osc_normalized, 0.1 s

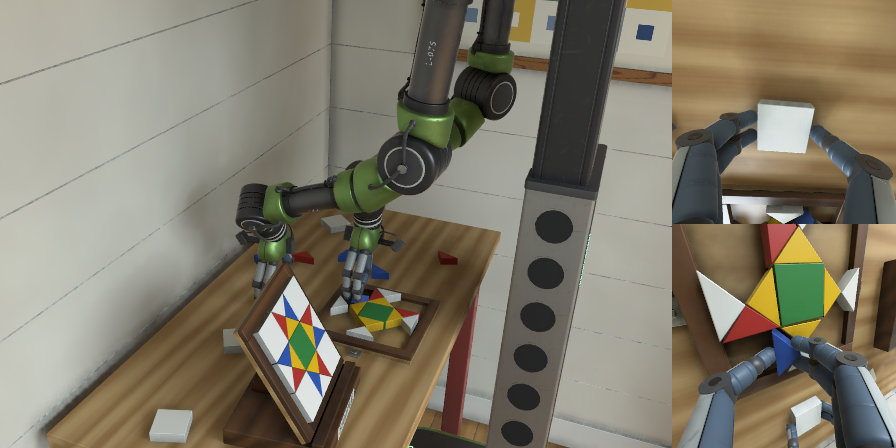R 249 84 38, 0 42 -91, 1 91 42, 15, tips 0 -16 145, 12 16 147, -12 16 147. L 412 127 23, 0 -1 -100, -4 -100 1, 57, tips 0 37 145, 12 -36 147, -12 -36 147. Base. Camera -176 1320 846, 32 -84 -45, -93 -37 3

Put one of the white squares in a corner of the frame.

[0.001, 0.006, -0.002, 0.000, 0.000, 0.000, 0.99, 0.000, -0.014, 0.005, 0.000, 0.013, 0.007, 0.000, 0.020, 0.008, 0.000, 0.000, 0.000, 0.000, 0.000, 0.000, 0.15, 0.000, 0.000, 0.000, 0.000, 0.000, 0.000, 0.000, 0.000, 0.000, 0.000, 0.000, 0.000]
